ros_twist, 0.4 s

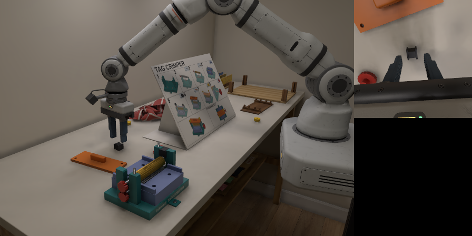R 682 159 48, 0 0 -100, 93 -37 0, 42. Base. Camera 236 951 437, 28 -90 -34, -95 -30 2

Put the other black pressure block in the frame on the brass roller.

twist: {linear: {x: -0.001, y: 0.006, z: -0.062}, angular: {x: 0.00, y: 0.01, z: 0.06}}
gripper: {position: 0.042}
cmd_vel: {linear: {x: 0.000, y: 0.000}, angular: {z: 0.000}}
